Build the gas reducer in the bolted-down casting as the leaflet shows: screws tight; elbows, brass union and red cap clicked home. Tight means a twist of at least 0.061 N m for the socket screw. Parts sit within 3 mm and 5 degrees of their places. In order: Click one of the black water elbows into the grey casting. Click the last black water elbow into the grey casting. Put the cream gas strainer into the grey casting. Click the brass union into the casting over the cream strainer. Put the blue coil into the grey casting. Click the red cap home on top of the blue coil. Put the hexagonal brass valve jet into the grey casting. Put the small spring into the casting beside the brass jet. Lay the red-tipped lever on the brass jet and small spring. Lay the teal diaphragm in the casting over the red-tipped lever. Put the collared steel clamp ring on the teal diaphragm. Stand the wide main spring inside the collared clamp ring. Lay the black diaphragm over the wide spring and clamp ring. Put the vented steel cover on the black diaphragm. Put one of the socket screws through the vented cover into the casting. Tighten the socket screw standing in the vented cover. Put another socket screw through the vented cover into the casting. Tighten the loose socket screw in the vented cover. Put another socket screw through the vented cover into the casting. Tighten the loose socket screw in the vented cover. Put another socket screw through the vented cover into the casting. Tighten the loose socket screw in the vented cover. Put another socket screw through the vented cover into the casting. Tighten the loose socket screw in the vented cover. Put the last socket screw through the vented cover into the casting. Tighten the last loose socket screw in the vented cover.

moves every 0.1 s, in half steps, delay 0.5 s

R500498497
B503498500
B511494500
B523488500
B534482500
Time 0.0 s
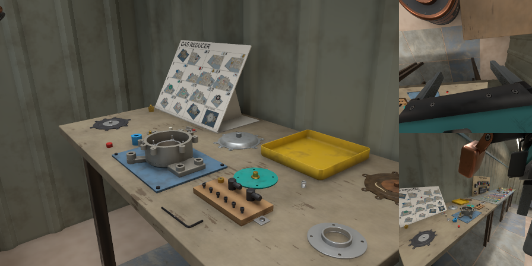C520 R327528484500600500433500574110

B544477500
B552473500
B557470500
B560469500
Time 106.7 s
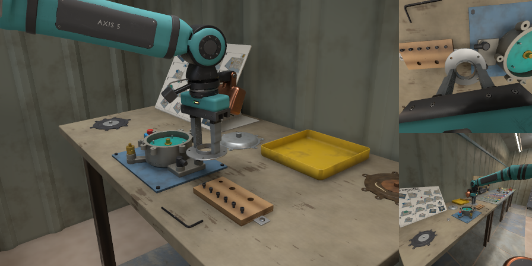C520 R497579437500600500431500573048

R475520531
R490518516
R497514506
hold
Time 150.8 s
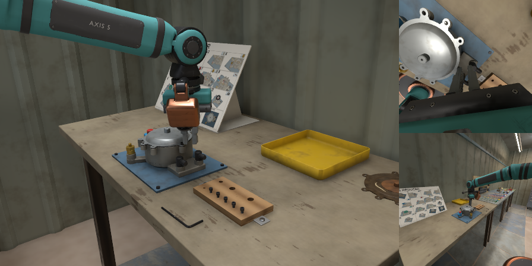C520 R489580449501600500600499490011

R496504524
R492504501
R492504483
R493504469
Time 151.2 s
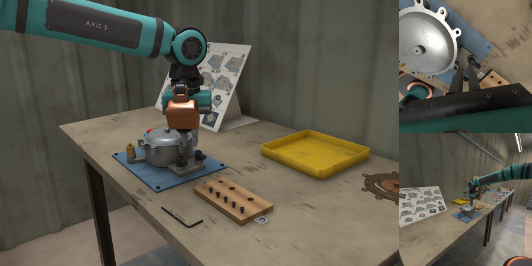C520 R489580446500600500600500490012

R494504460
R499502470
R507502487
R509504513
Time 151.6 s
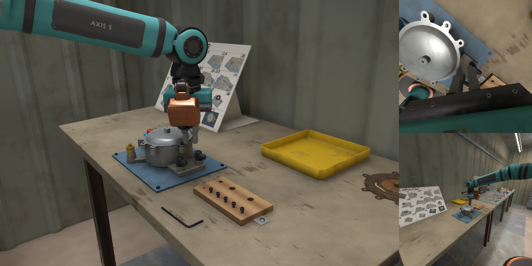C520 R489580451500600500600500490012

R509504533
R504504536
R496504524
R492504503
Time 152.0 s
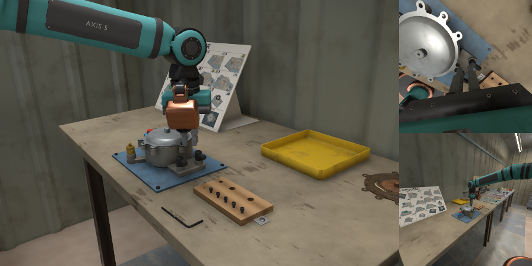C520 R489580447501600501600499490012

R492504485
R494504482
hold
hold
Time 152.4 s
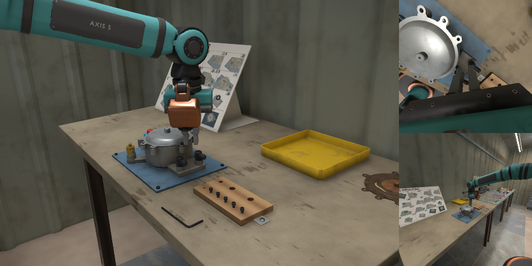C520 R490580449500600500600500490012

hold
hold
R500504482
R501504472498496502500
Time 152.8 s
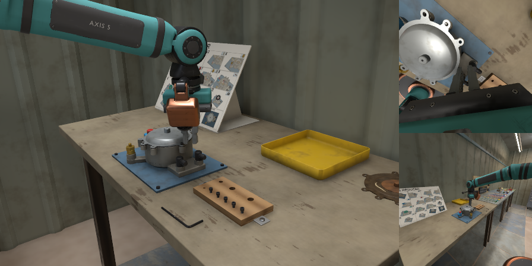C520 R489580450501600501600499490011

R497504468498484502500
R490504477498468502500
R485504489498444502500
R486504499498428502500
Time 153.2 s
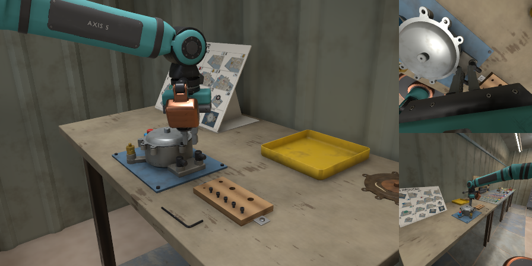C520 R489580449501600501599499490011

R490504504500416500500
R495504507500412500500
R499504512500414500500
R501502515500420500500
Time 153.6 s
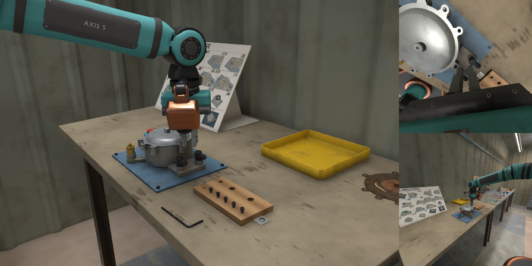C520 R488580445501600501600499496012

R498502517500436500500
R495502514500454500500
R495504509500472500500
R497504506500486500495
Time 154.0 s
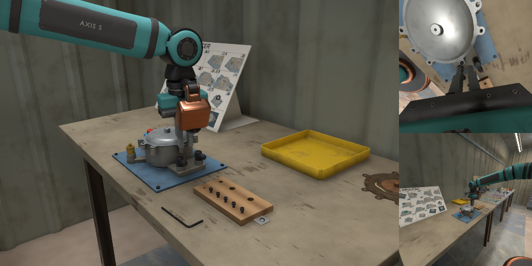C520 R486580445500600500593500536012

hold
R501504501500500500497
hold
hold
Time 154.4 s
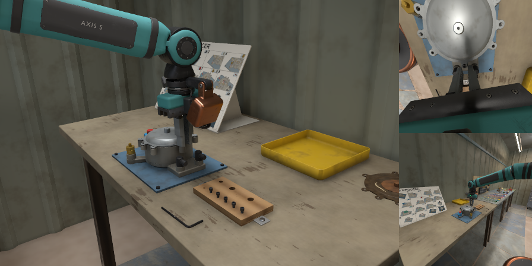C520 R486580447500600500573500568012

R501504501500512500500
R500504500500526500500
R500504500501544501500
R499504499501560501500
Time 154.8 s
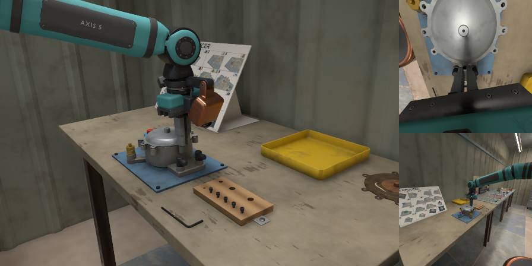C520 R485580448500600500569500573006

R498504499502570501500
R498504499499576502500
R498504499499580502497
R498504499499580502500
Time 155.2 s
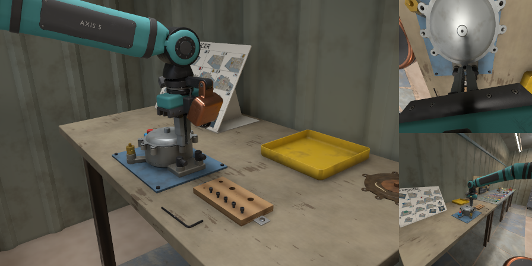C520 R485580448500600500572500569006

R497504501500576500500
R498504502500566500500
R500504500500546500500
hold
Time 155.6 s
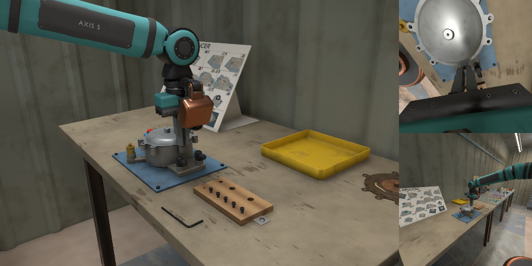C520 R485580448500600501591500541006

R502504500500512502500
hold
hold
hold
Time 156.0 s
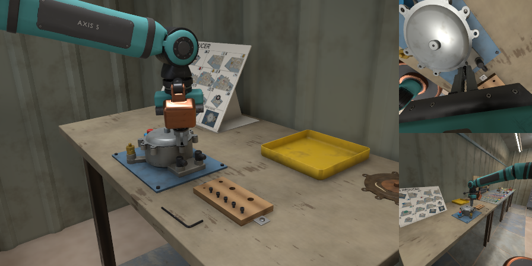C520 R484580447500600500600500502006

R502504500500502500510
R502504500500502500506
hold
R502504502500500500500
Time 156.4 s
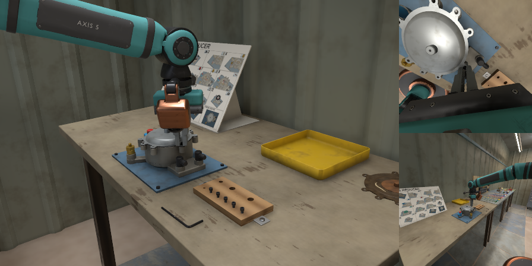C520 R484580447500600500600500491006

R502502500
R505490493500494500500
R512480481500488500500
R524486456500474500500
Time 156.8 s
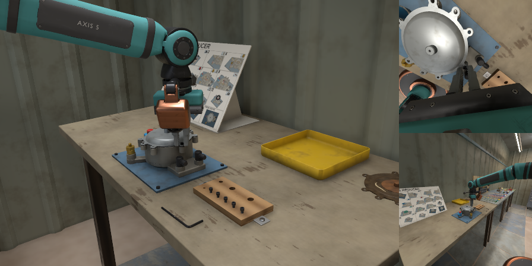C520 R484580447500600500600500490012

R535504429500458500500
R549528398500440500500
R557544379500426500503
R560548373500424500500
R556548383498430500500
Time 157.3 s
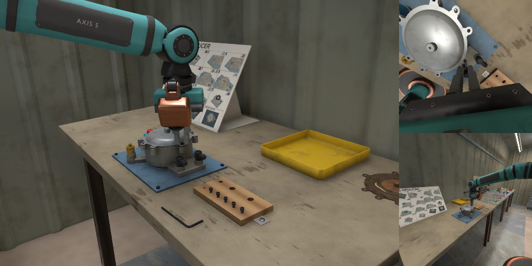C520 R485578446500600500600500494012

R546540405498444499500
R534532430498458499500
R523524456498472499500
R512518475
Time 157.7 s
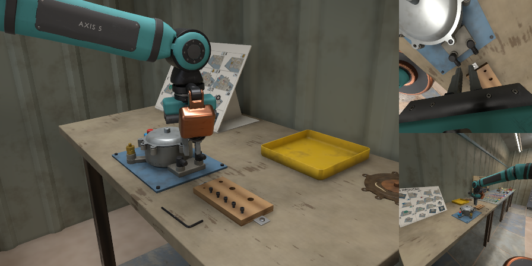C520 R492581431500600501597500525015

hold
R504508498500498500500
hold
hold
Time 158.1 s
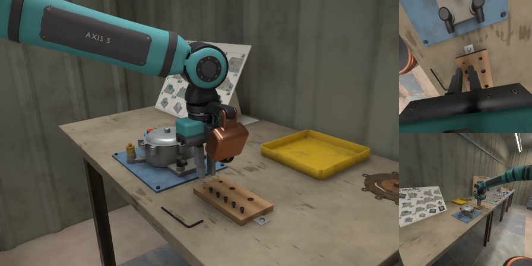C520 R499587416500600500585500553015

hold
hold
hold
hold
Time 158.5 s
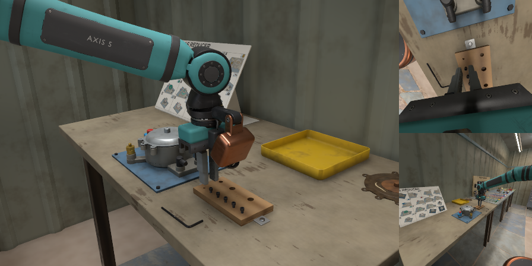C520 R499588414500600500582500557015

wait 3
R499516502
R499528502
R499534502
R502528501
hold
R500512500500500500494
hold
R502506501500500500497
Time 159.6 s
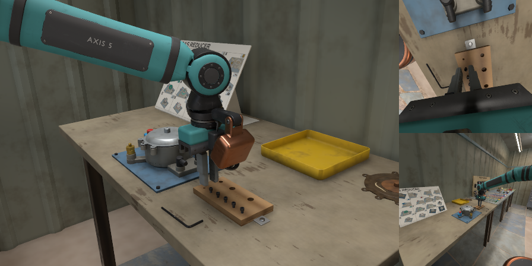C520 R499590414500600500583500556015

hold
R502500501
R502484501
R499464504500498500497
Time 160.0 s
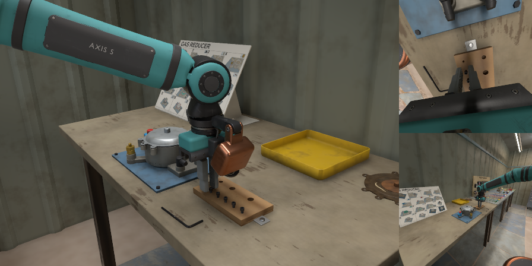C520 R499593414500600500583500557009

R489452524500494500500
R474450548500486500500
R455448586500474500500
R438446613500466500500
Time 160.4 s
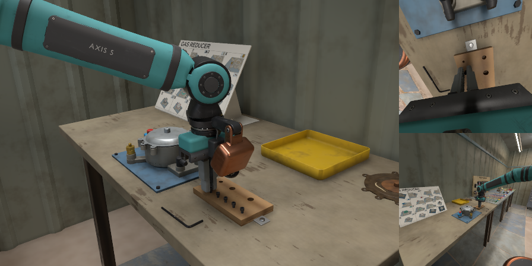C520 R499593414500600500583500557007

R426444635500458500500
R419444644500456500500
R417442648500454500500
R416444648501454501500
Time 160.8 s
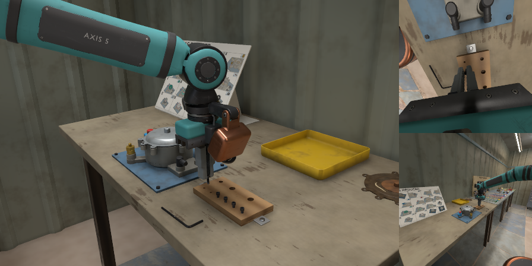C520 R497586418500600500580500560007

R417454651501454502500
R417468651501454502500
R419492645501456502500
R425514634501458502500
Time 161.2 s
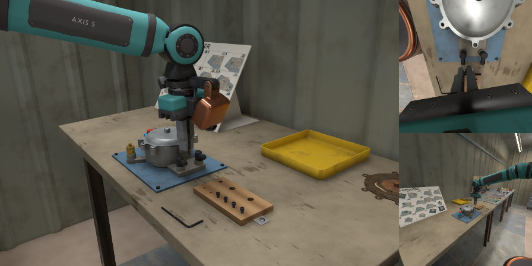C520 R486577438501600500566500575007

R440532608501466502500
R458540577501476502500
R478538546
R491530524
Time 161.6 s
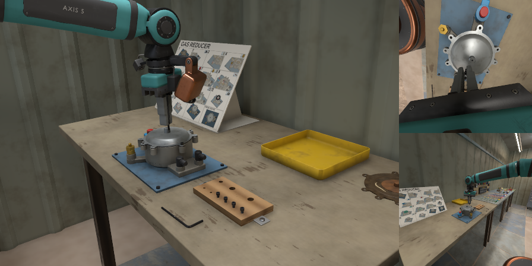C520 R473569461500600500545500589007

R498520509
hold
hold
hold
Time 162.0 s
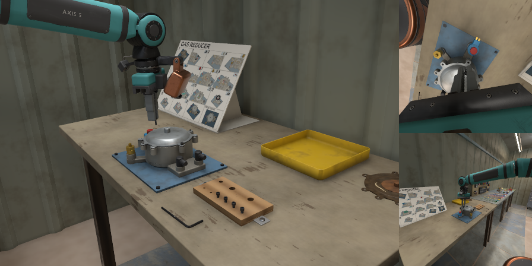C520 R463573477500600499529501596007

hold
R502504501500498500500
hold
hold
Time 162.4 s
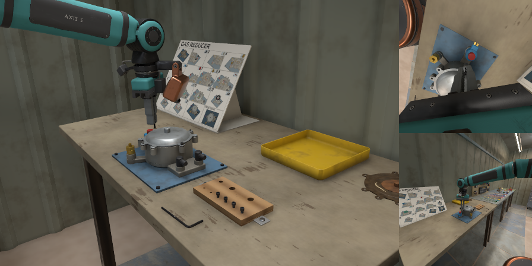C520 R462576479500600500527500596007

hold
hold
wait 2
R503504497
hold
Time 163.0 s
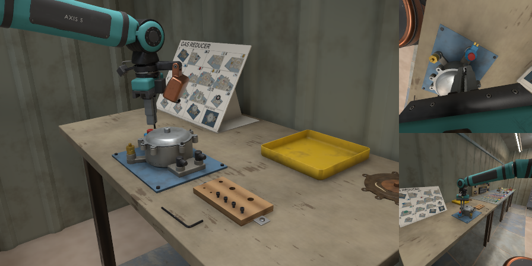C520 R462576479500600500527500596007

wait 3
R502506501496500499500
R502510499494500500500
R502512499
R504512499
R504512499
R504514499
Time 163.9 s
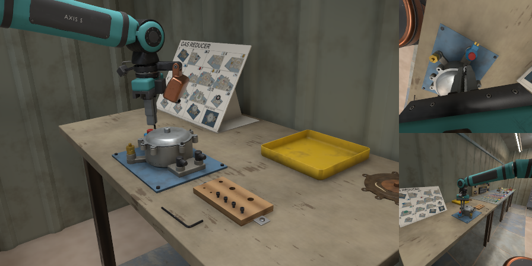C520 R462576479500600500527500596007

hold
hold
hold
hold
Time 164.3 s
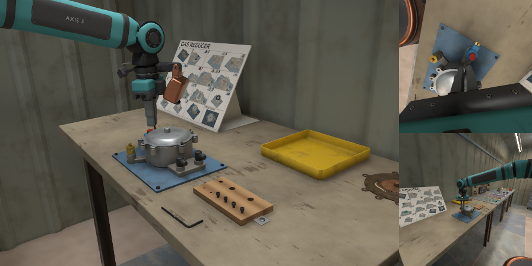C520 R462577479500600497526503596007

R502510501
R502516501498504501500
R502518501498520501500
R503512503500540500500
R505508503500568500500
R506506504500590500500
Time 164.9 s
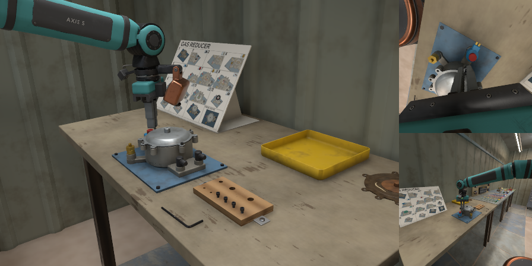C520 R462578479500600497527503596007

R506506504500608500500
R508506505500618500500
R508506503500622500500
R509506502499622502500
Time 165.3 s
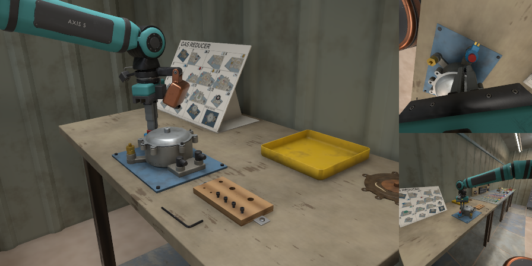C520 R462580479500600496534503594007

R509506501499616502500
R508506501499602502506
R506506499500572500500
hold
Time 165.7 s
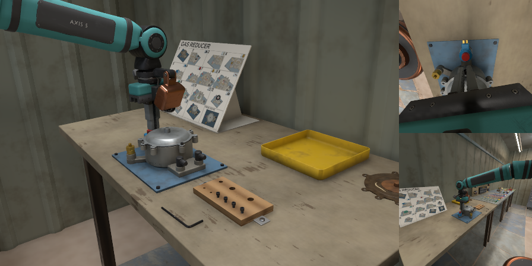C520 R463580480499600497576503565007

hold
R502502502500506500500
R505502512500502498500
R502502520501500494500
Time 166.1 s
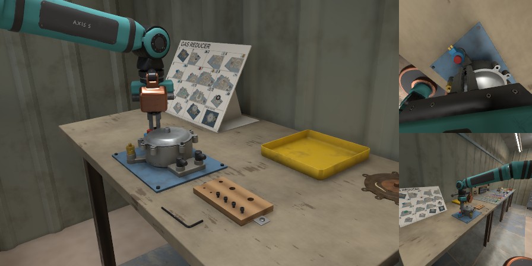C520 R464580480497600499600503508013

R492502523
R480502516
R470502503
R467504489
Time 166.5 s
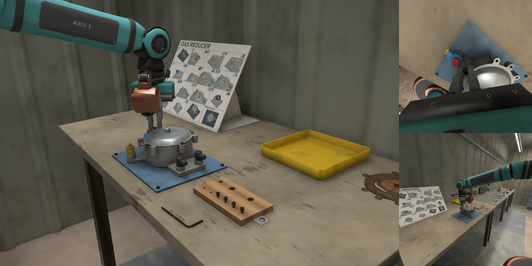C520 R464580480497600499599503490013

R475504472
R486504459
R500504462
R509504473
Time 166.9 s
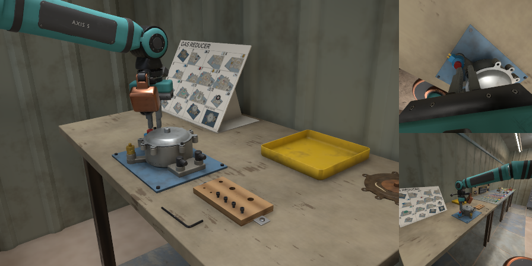C520 R463580483500600500600500490013

R514504499
R512504517
R511504531
R510504537
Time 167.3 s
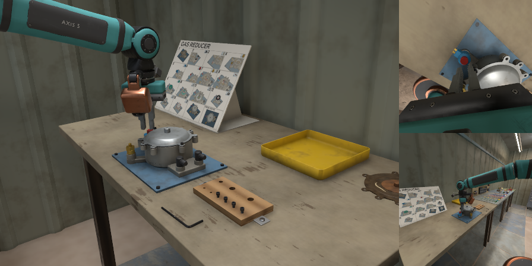C520 R458580480500600500600500490013

R505504528
R499502510
R494502484
R495502466
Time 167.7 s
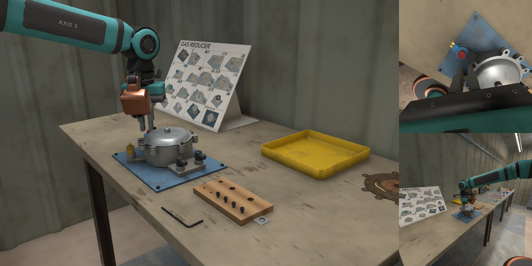C520 R459580477499600500600501491012

R500502462
R510502475
R512504499
R512504517
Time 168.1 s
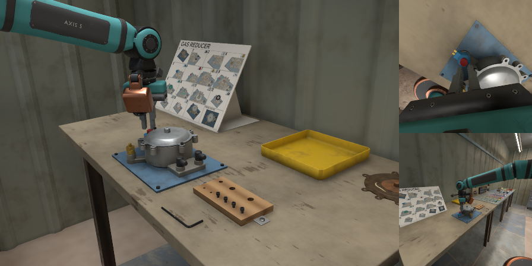C520 R459580482499600500600501490013

R511504531
R510504537
R505504528
R499504510
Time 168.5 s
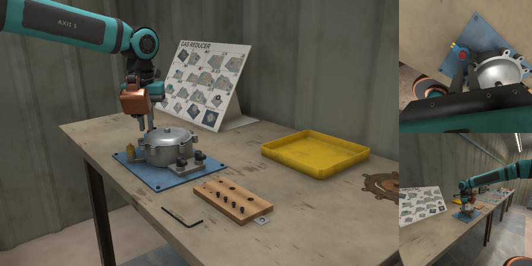C520 R458580477500600500600500491012

R494504484
R495504466
R500502464
R510502475
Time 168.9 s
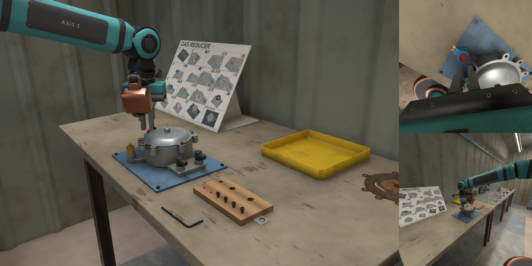C520 R459580480499600500600501490012

R512504499
R512504517
R511504531
R512504539
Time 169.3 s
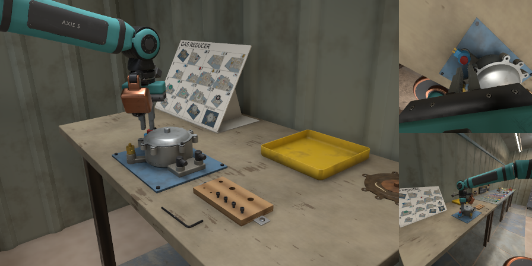C520 R458580480500600500600500490013

R509504533
hold
hold
hold
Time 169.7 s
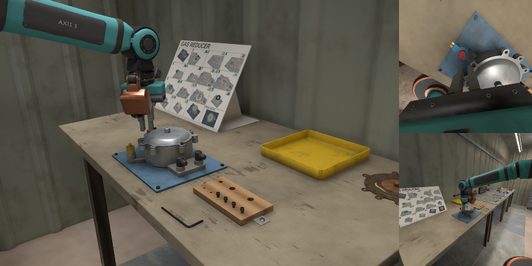C520 R459580477499600500600501491012

hold
hold
hold
hold
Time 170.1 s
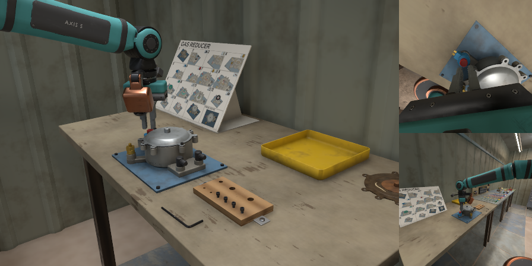C520 R460580482499600500600501490013

R498504496
R493504491
R492502475
R494502462
R503502464
R510504475
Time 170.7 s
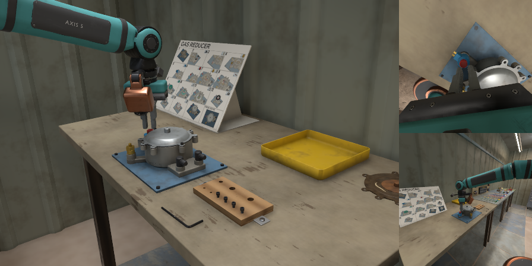C520 R460580482500600500600500490013

R512504499
R512504517
R511504531
R510504537
